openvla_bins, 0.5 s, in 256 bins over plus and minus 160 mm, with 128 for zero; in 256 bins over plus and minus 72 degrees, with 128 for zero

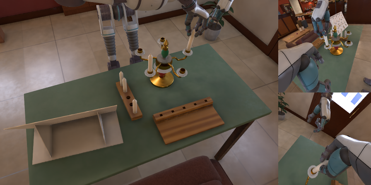R 274 -306 1053, -6 64 76, 97 -15 20, 10, tips 22 39 153, 34 67 154, 9 73 154. L 416 -425 1195, -32 49 81, 35 -74 58, 40, tips 22 -16 146, 22 -99 147, 8 -54 93. Base. Camera 941, 0 -62 -79

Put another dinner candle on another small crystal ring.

128 132 133 128 128 128 0 128 128 128 128 128 128 128 128 128 128 128 128 128 128 128 86 128 128 128 128 128 128 128 128 128 128 128 128
